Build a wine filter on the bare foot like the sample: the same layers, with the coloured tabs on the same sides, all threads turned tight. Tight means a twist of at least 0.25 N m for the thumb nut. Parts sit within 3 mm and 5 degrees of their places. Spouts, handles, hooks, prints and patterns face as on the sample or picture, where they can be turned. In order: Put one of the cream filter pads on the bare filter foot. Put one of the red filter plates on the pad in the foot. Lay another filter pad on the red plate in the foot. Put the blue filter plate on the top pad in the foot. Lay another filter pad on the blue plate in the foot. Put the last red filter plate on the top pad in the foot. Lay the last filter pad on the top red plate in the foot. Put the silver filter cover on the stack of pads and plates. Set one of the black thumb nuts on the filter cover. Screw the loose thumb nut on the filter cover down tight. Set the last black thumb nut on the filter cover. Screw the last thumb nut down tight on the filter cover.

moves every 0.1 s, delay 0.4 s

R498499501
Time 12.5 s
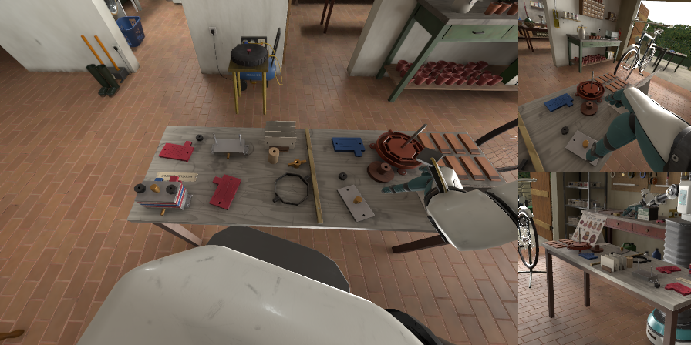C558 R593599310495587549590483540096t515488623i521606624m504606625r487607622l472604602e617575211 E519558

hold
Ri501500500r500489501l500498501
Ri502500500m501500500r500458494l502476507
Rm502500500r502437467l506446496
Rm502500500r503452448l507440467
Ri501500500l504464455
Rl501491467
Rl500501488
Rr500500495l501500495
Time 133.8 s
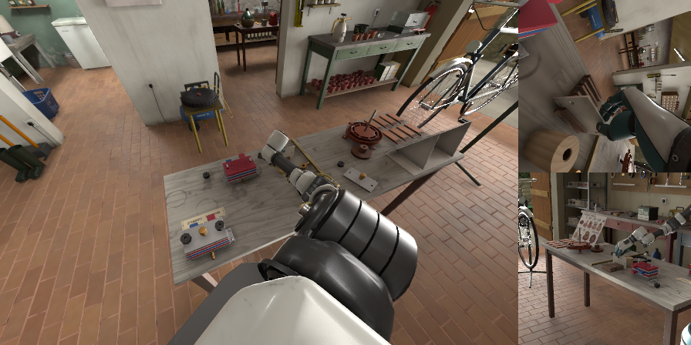C549 R529656433551583523460500592005t515537625i523558625m506557625r490540566l479539560e544607326 E450549

Rt501510497i499499499m500496498l500500499
Rt502518494i499497497m499492497r500500497l500500497
Rt502522492i498494496m499491496l501500497
Rt502519493m499490496r500500497
R500498499r500500497l501501497
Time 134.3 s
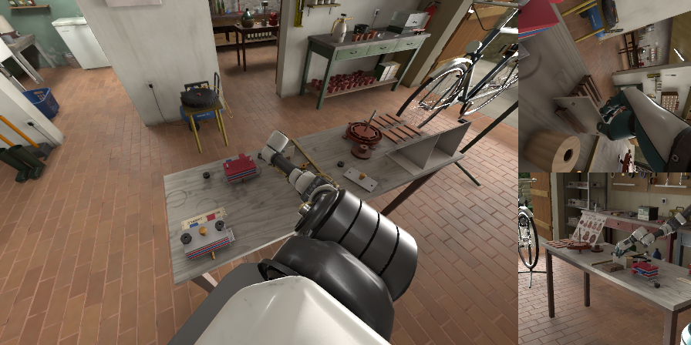C549 R529656433552583523460500592002t515537625i524553626m506555625r490540566l479539560e543607326 E450549

R500495499t503518493m499490495
R500484499r500500497l500500498
R499471499501501501500r500500497l500500498
R496460498504504508500
R491454497506508516500r500501498l500501498
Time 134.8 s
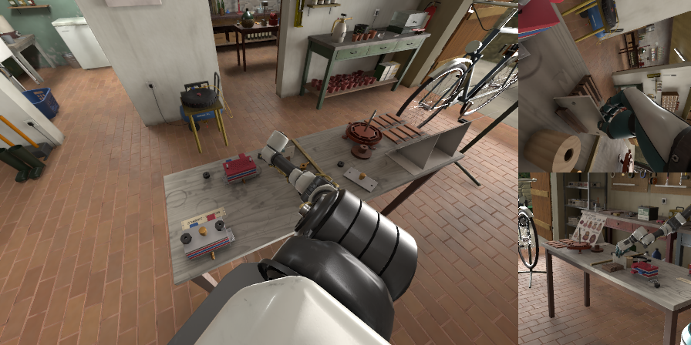C549 R529656433552583523460500592000t514540624i523554625m506554626r490540561l479540555e543607326 E450549

R481455494507511521500
R470457491507511523500
R460464487507511524500r499501499l500501499
R455468484506510524500
R451474481505509524500
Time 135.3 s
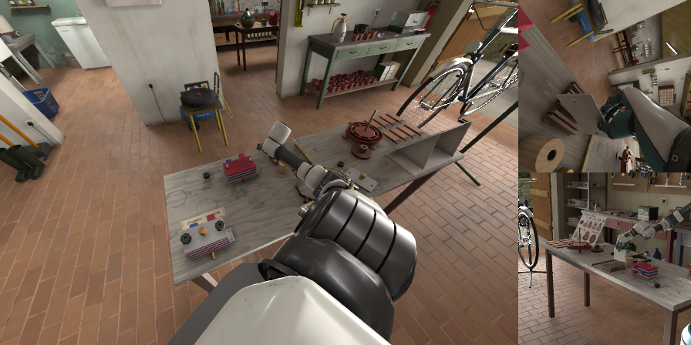C549 R528644432545586524465493593000t515540624i523555625m506554625r490540558l479540553e552602326 E450549

R450478480503508523500m500490495r500501499
R450483479501507523500
R449485479500507523500
R449488478498507524500
R449491477496507525500
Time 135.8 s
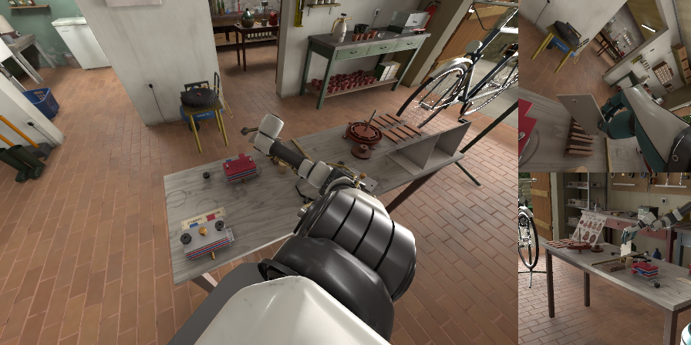C549 R506628426511595529490472596000t515540624i523555625m506554625r490541557l478542551e556599327 E450549

R451494477495506525500
R451496476493506525500
R451497477492507525500
R453499477490507525500
R454501478489508525500
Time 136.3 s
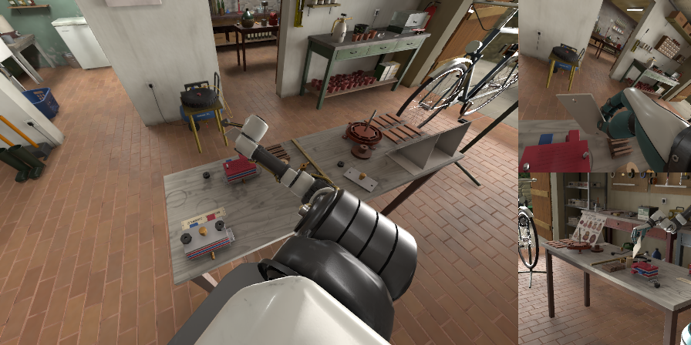C549 R484622417481594528510474596000t515540624i523555625m507554625r490542556l478542551e544608324 E450549

R455503479487508524500
R456505479486508524500
R458505480485508523500
R459507480483508523500
R460508482482509522500
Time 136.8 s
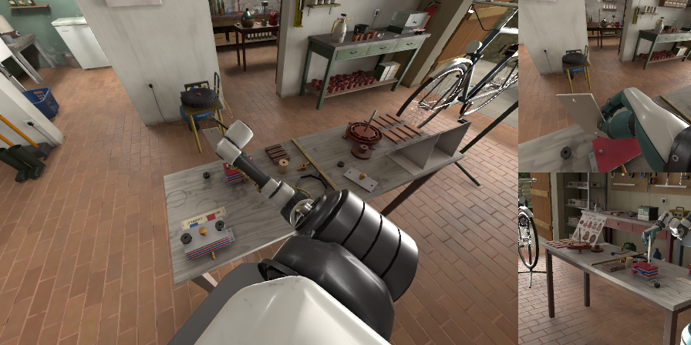C549 R458622406444581519529498596000t515540624i523555625m507554625r490542556l478542551e529616318 E450549

R461510482480510522500
R462510483480510521500t501518494r500501500
R464510485479510519500
R465511485478510518500
R466510486477511517500
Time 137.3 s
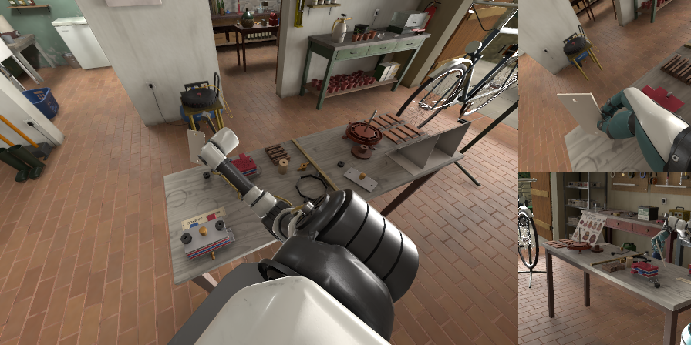C549 R437625397420559510536536586000t515540624i523555625m507553625r490542556l478542551e515620312 E450549

R468511487477511516500m499489494
R468510488476511514500
R470510488475511513500
R472507489476511511500
R475506490479510508500
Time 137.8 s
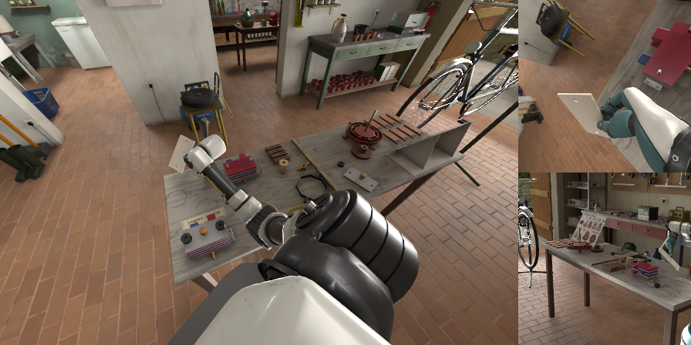C549 R420630390407534509532573560000t515540625i523555625m507554625r490543556l478542551e503620308 E450549

R480503492483507505500
R484501494488505503500
R492499496493503502500
hold
R500498498
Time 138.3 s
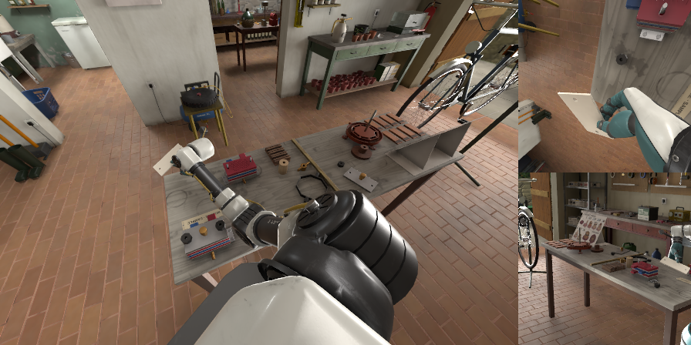C549 R408634386403522515525593526000t516540625i523555625m508553625r490543556l478542551e494617307 E450549

hold
hold
B498498497
B493494487
Rt501518493i499493498m497489494 B485487473
B476480459
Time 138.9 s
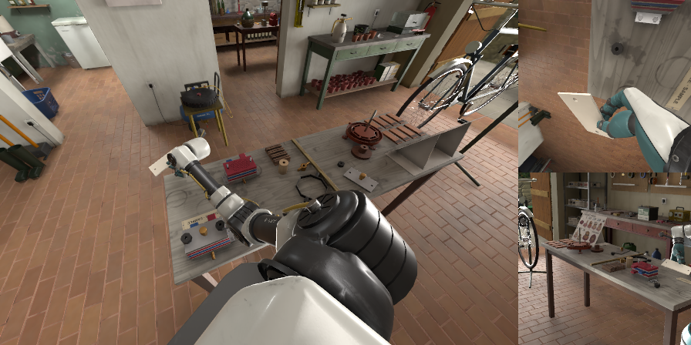C549 R403635385404520517523596513000t516540625i523555625m508553625r490543556l478542551e490615308 E450549

B469475450
B465472443
B465472441
B465472441
B470476448
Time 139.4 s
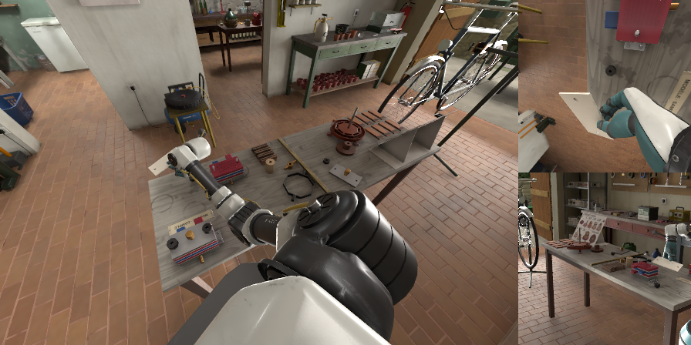C549 R405635385404521517523596514000t516540625i524555625m507553625r490543556l478542551e494615308 E450549

B475480457
B483486471
B491492484
hold
hold
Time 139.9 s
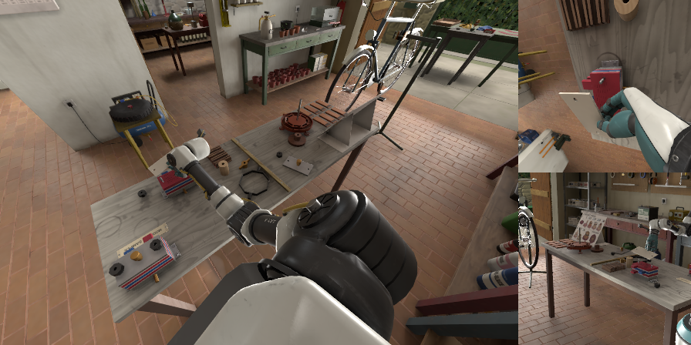C549 R403634385403520517522596514000t516540625i524555626m507553625r490543556l478542551e486615307 E450549

hold
hold
hold
hold
hold
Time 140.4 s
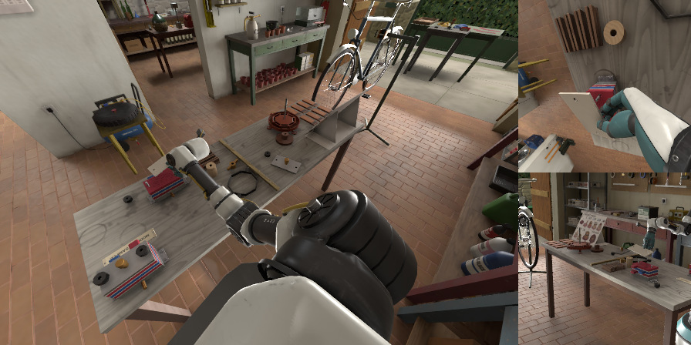C549 R403635385404520517523596514000t516540625i524555626m507553625r490543556l478542551e490615308 E450549

hold
hold
hold
hold
R493500492497501499500
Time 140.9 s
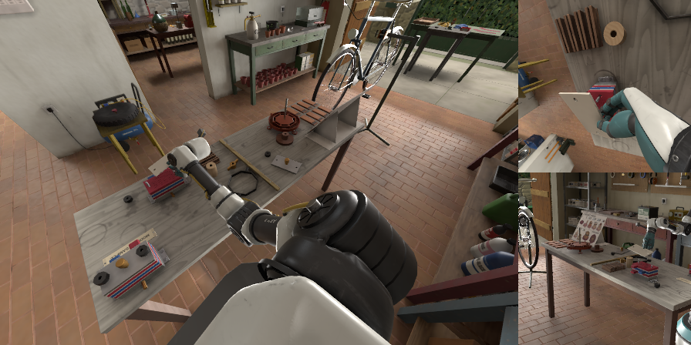C549 R403635385404520517523596514000t516540625i524555626m507553625r490543556l478542551e490615308 E450549

R486503486494503499500
R478509480492506502500
R477515480493508506500
R480519481496507509500
R486520486500506511500
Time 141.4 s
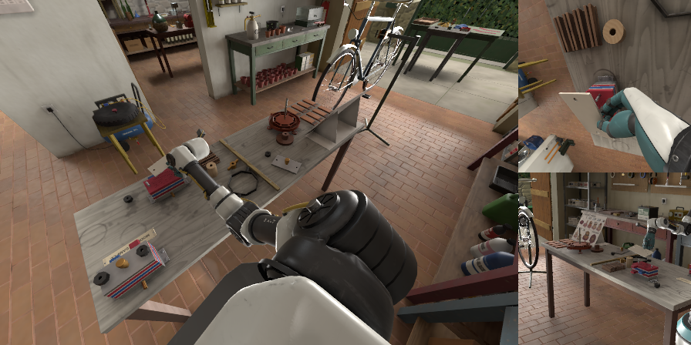C549 R403635385404521517523596513000t516540625i524555626m507553625r490543556l478542551e490615308 E450549

R492518491503504510500
R497516494503503508500
R499509497502501505500t500517493
hold
hold
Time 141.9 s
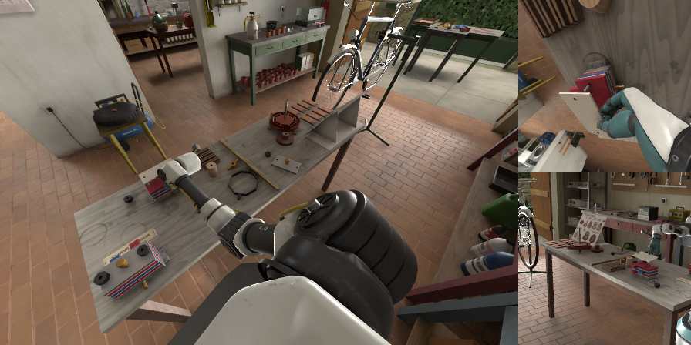C549 R394642377404514525515599502000t516540625i524555626m507553625r490543556l478542551e485616301 E450549

hold
R500498498
R500499498
R500501498
R500503498
R500504498
R501504498
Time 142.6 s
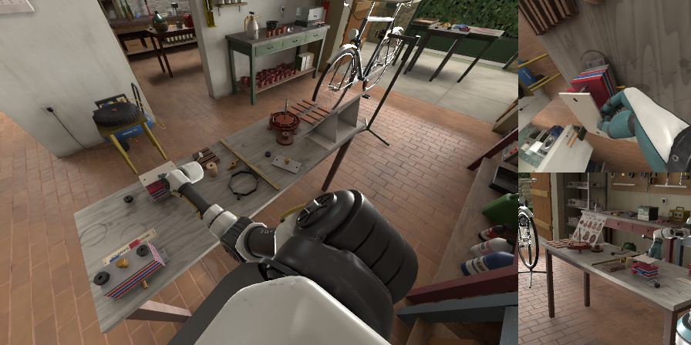C549 R392646376404505527507600505000t515540625i524555625m507553625r490543556l478542551e487618298 E450549

R501504499
R500501499499500498500
R500499499497500496500
R499496499495500495500
R500497499494500495500
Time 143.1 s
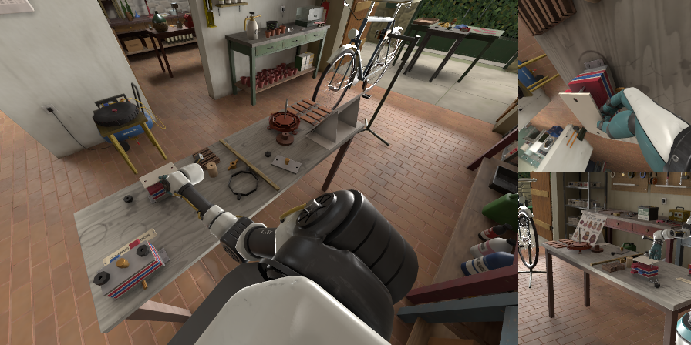C549 R393649376404505527507600504000t515540625i524555625m507553625r490543556l478542551e487618298 E450549

R500497500494500495500
R500497500495500495500
R500497499496500496500
hold
hold
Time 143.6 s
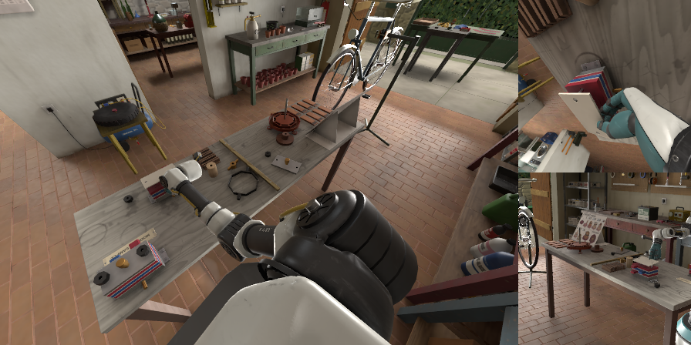C549 R392649376404513526513599498000t515540625i524555625m507553625r490543556l478542551e485617299 E450549

hold
R500497499
R500496500500500500500
hold
R500497499
hold
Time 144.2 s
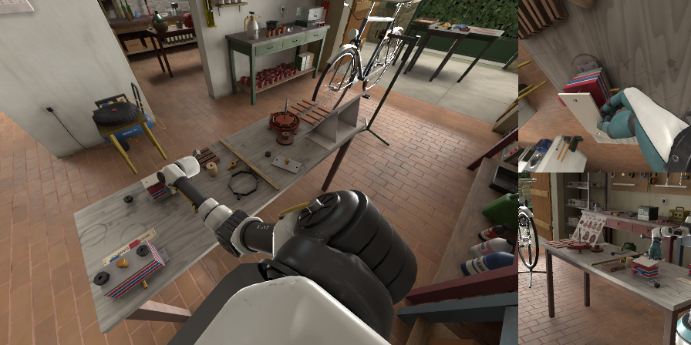C549 R392649376405519526517598493000t515540625i524555625m507553625r490543556l478542551e483615301 E450549

hold
Rt500509497i499496498m499495497
Rt500501500i500499500m500499500
Rt500498500i500502500m500502500
Rt500496500i500504500m500504500
Ri500504500m500504500
Ri500503500
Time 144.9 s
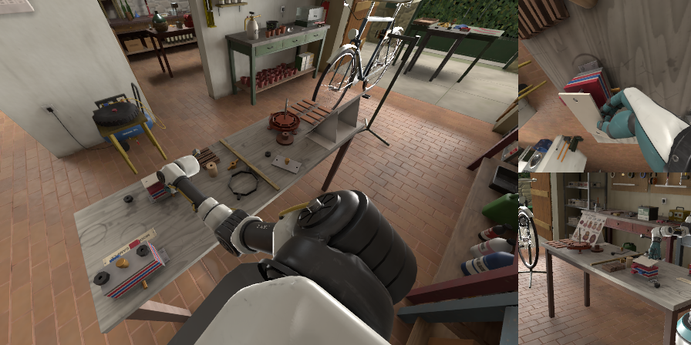C549 R392649376405519526517598493000t515540625i524555625m507553625r490543556l478542551e483615301 E450549

Rt500498500
hold
R501498497
R504499495
R505502493
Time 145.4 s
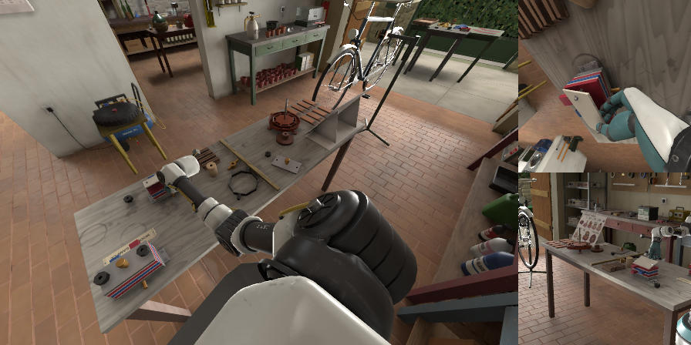C549 R392649376405519526517598493009t515535625i524560626m507558625r490543556l478542551e483615301 E450549

R506505492
R505507492
R506508493
R505505493i500498500r500499502l500499501
R506503493t500501499r500497504l501497503
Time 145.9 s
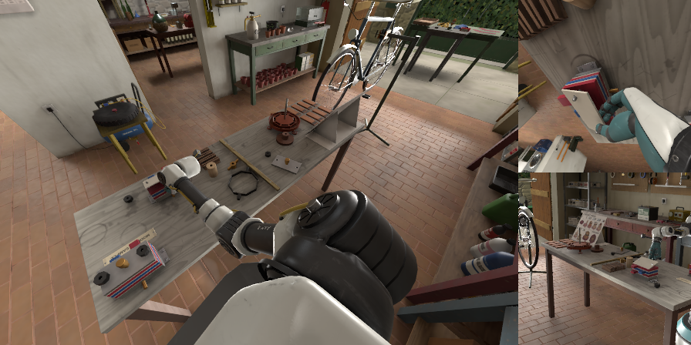C549 R393649375405519526517598493010t515534625i524560625m507558625r490543556l478542551e484616300 E450549

R504499494r500498506l501498505
R502498496r500499503
Rr500500502l500500502
Rr500500502l500500502
hold
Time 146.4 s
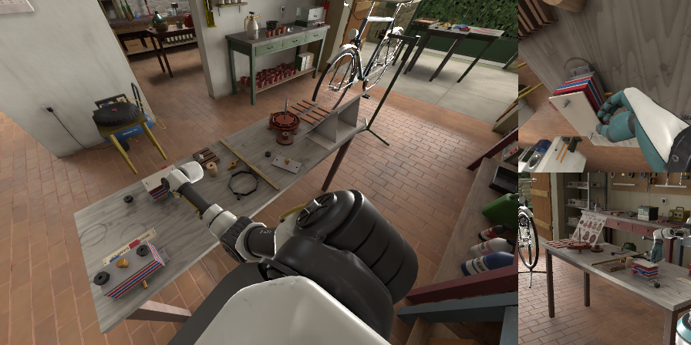C549 R396653372405519526517598493009t515534625i524559625m507558625r490541558l478540553e487618298 E450549

R501498498r500500502l500500502
R506495495503498499500r500500502
R512492492508496496500r500500502l501500502
R522491493517493492500
R530492499524491489500
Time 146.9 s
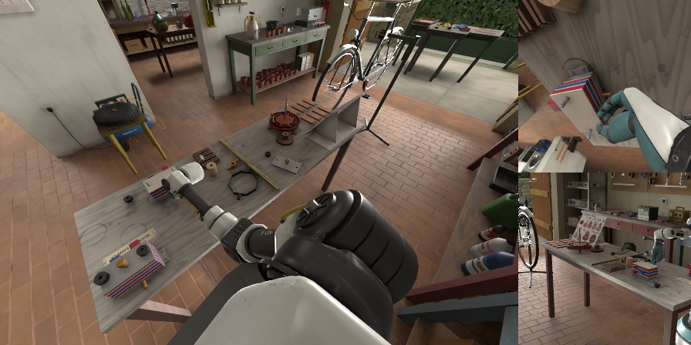C549 R396653372405519526517598493008t515535624i524558625m507558625r490540564l478539558e487619297 E450549

R539495506528489485500
R543496512529489483500
R546497516527489481500
R547498518526490480500t500494500i500507500m500507500
R548499519524491479500t500482500i500518500m500519500
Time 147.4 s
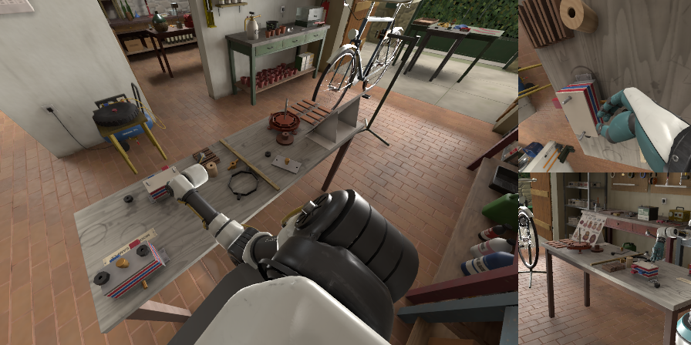C549 R404651370405523522526596513008t515535624i524558625m507558625r490540566l479539560e492623292 E450549

R549500519523492479500t500484500m500517500
R549500519522493478500
R550500520520494477500
R550500520518495476500
R551500521517496475500
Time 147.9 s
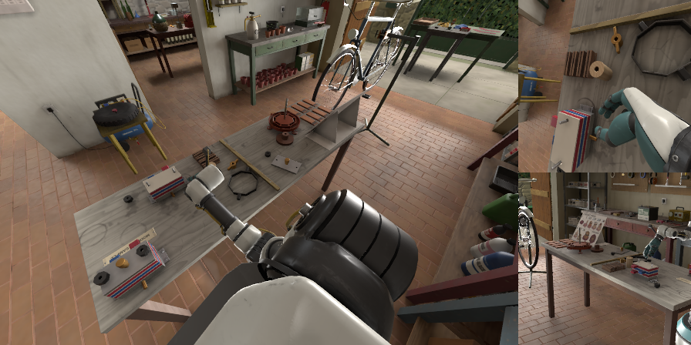C549 R425651377412542519545569556024t515528624i524566626m507566625r490540566l479539560e504627290 E450549

R551500520515497475500
R551501520513498475500
R552501521510498476500
R553501521508499476500
R553500521505500478500
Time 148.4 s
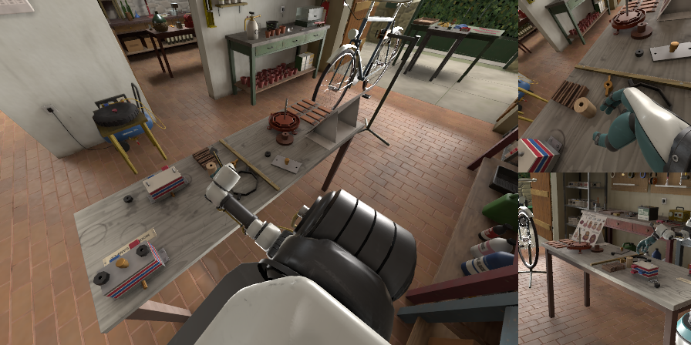C549 R449652388430566528557528577044t515517624i524576625m507577625r490540566l479539560e518629292 E450549

R554500521503500479500
R553500522500500481500
R554500522498500482500
R553500523495500484500
R554501524494500485500
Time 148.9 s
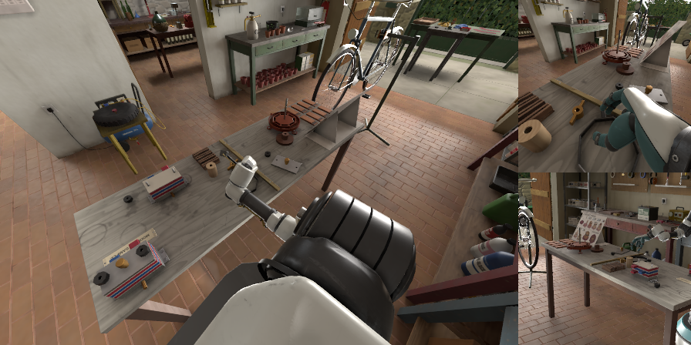C549 R478654399461584538558490581044t515517624i524576625m507577625r490540566l479539560e533626298 E450549

R554501525492500487500
R554502525490499489500
R554502527488499491500
R552504528487499492500
R547506526487499494500
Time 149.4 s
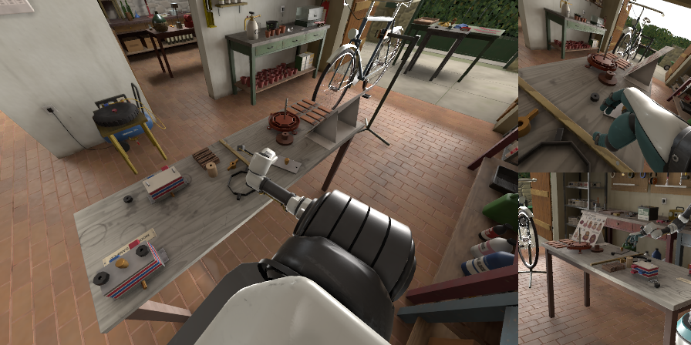C549 R504656410484593533553480582044t515517624i524576625m507577625r490540566l479539560e547618309 E450549

R541506524487499495500
R530507518487499496500
R519507512489499497500
R509505505493499498500
hold
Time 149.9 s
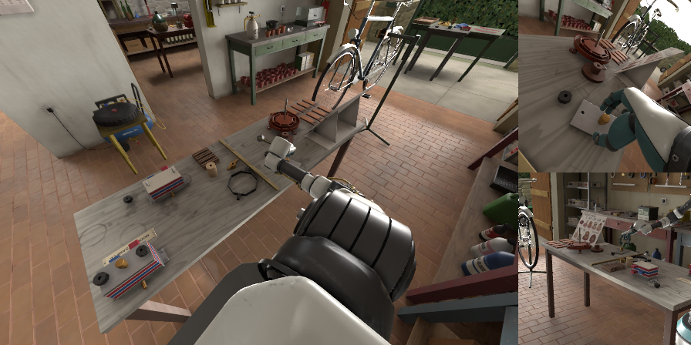C549 R529659422497599513549490586044t515517624i524576625m507577625r490540566l479539560e556606320 E450549

hold
hold
hold
R499504499
R499510499
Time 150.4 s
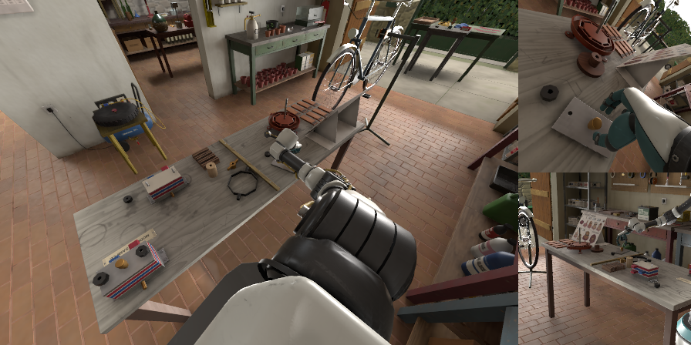C549 R536662426500600500548500588044t515517624i524576625m507577625r490540566l479539560e550603326 E450549

R499515499
R499515499
R499515499
R499514498t500505500i500495500m500495500
R499511498i500497500m500498500l500500499
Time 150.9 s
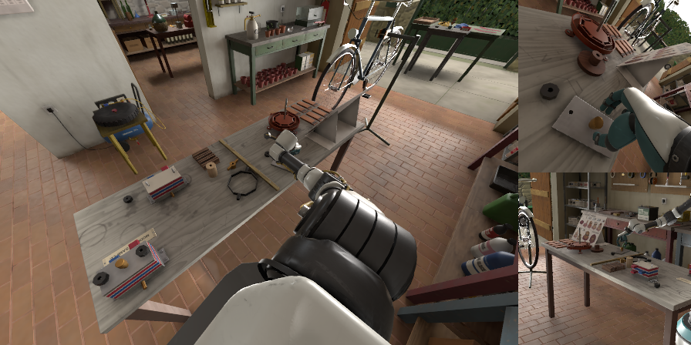C549 R536664426500600500548500588044t515517624i524576625m507577625r490540566l479539560e549604326 E450549

R500506499i500496500m500496500
R500502499t500506499i500497499m500497499
Rt500499500i500499500m500499500
Rt500506499i500496499m500497499r500500499
Rt500502501i500497501m500496501r500500501l500500501
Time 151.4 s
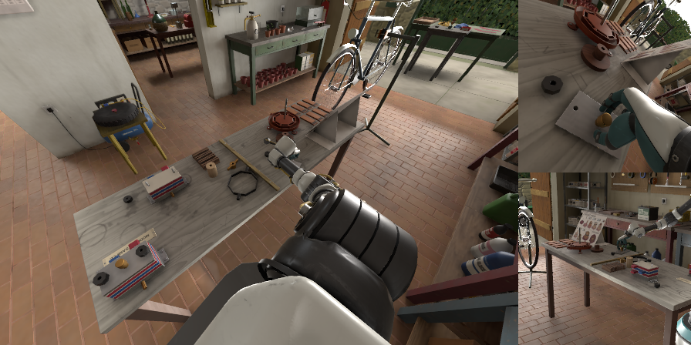C549 R536672426500600500548500588037t515522624i524573625m507574625r490540566l479539559e544606326 E450549

Ri500496501r500500501
Rt500502501i500496501m500496501
Rt500504500i500494500m500494500
Rt500505500i500493500m500494500
Rt500505500i500493500m500494500
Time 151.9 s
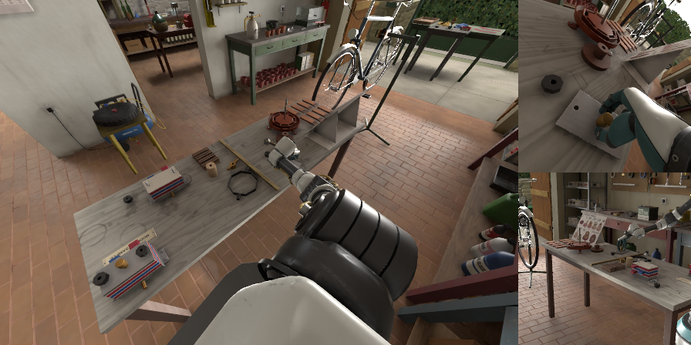C549 R536672426500600500548500588027t515526624i524568625m507569625r490540566l479539560e543607326 E450549

Rt500499500i500493500m500494500
Ri500498499m500494499
Rt500507498i499495498m500497498r500500499l500500499
Rt501517495i498493497m499496497r500500497l500500498
Rt502523494i498490497m499494497l501500497
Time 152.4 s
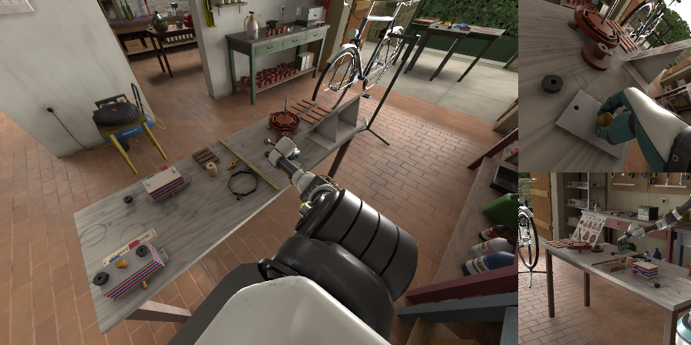C549 R536672426500600500548500588016t515529625i524560627m507561626r490540566l479539560e543607326 E450549

Rt502520494m499493497r500500497
Rr500500497l501501497
Rt501519494i498489496m500493497r500500497
Rr500500497l500500498
Rm500493497r500500497l500500498
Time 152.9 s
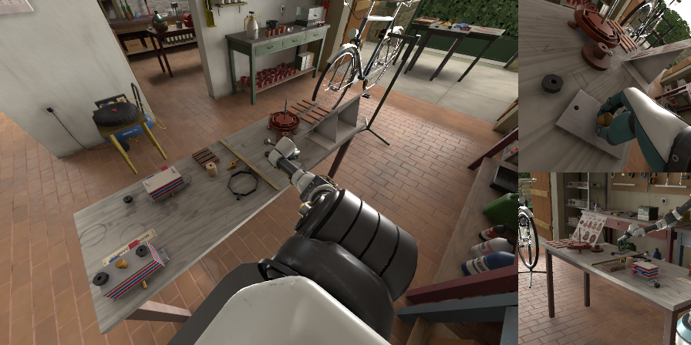C549 R536673426500600500548500588012t515531624i524558626m506558625r490540564l479539558e543607326 E450549

Rt501520493l500500498
Rr500501497l500501498
Rl500501498
hold
R500496499r499501499l500501499
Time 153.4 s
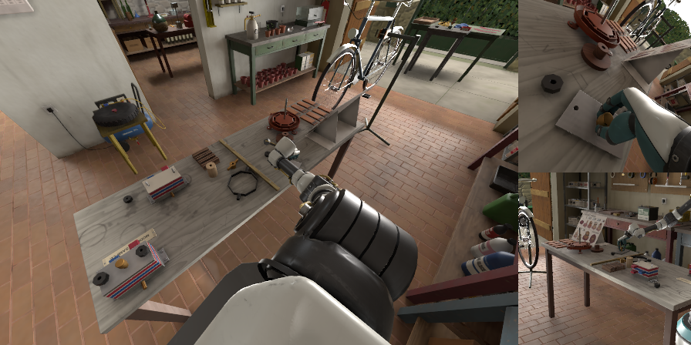C549 R536673426500600501548500588012t515531624i524558626m506558625r490540559l479540554e543607326 E450549

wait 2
R500494498i497489496r500502499
R499492498
R499490499
R499488499500500500500
R500487499t502521493i498487495m500492496
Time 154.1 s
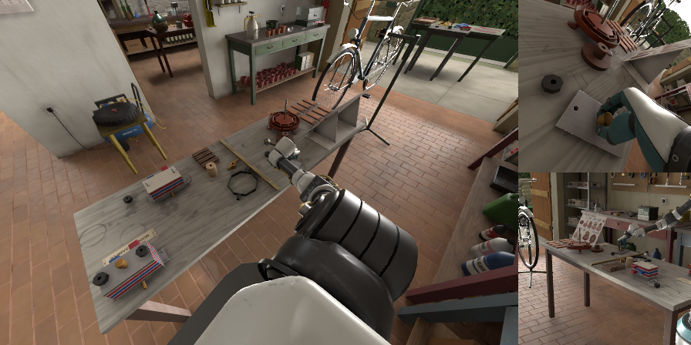C549 R536673426500600500548500588012t515531624i524558626m506558625r490542556l478541551e543607325 E450549

R500487498
R500484499
R499477498
R493471497501499500500
R485469493501497500500
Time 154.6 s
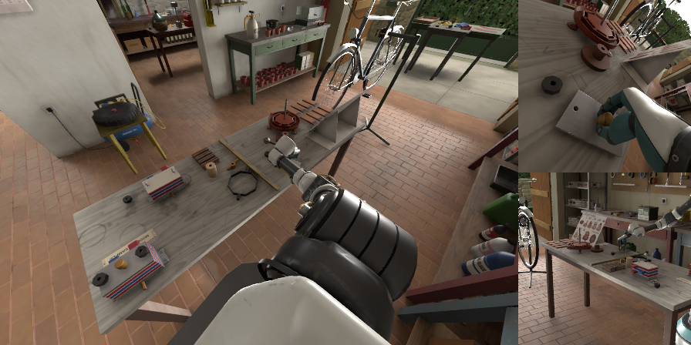C549 R536671425500600500548500588012t515532624i524558626m507558625r490543556l478542551e544606325 E450549

R473471489501495500500
R464472486500493501500
R455475484500492501500
R452477483499491501500
R449479482499491501500t504520493m499491496
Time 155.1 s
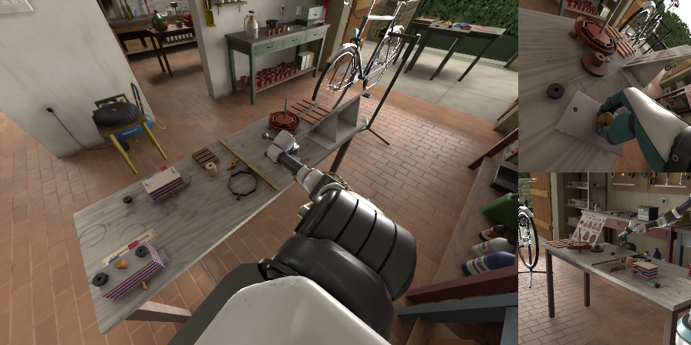C549 R532662424500600501546499589012t514532624i525558626m507559625r490543556l478542551e549604325 E450549

R449479483499490501500
R449481483499490501500
R450481484499489502500
R450483483499489502500
R450483483499489501500
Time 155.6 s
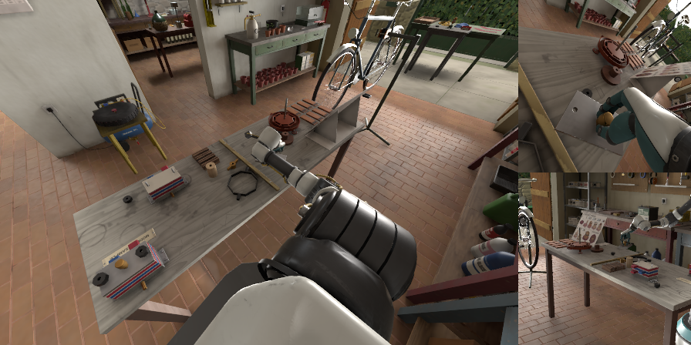C549 R514654418499600500535500594012t514532624i525558626m507559625r490543556l478542551e546607323 E450549

R450484483499489501500
R449483484499488501500
R449484484499487501500
R449484484499487501500
R450485484499488501500
